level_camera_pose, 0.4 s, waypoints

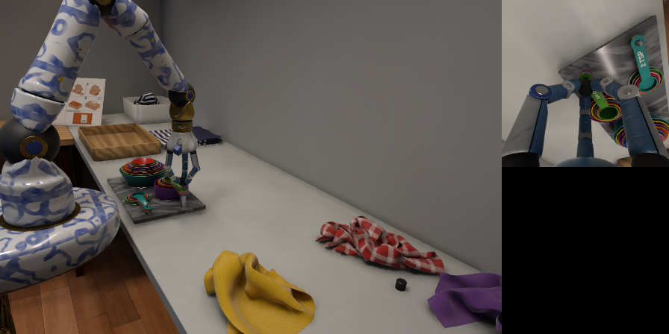R -187 392 1008, 0 100 0, -88 0 47, 16, tips 0 -16 146, 14 9 146, -14 7 146. Base. Camera 503, 1 33 95, 100 -4 0
R453598502500600500412500547016t500500500i500500500m500500500 B500500500

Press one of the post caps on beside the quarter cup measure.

R453600502500600500412500547001t500514493i482490489m518489489
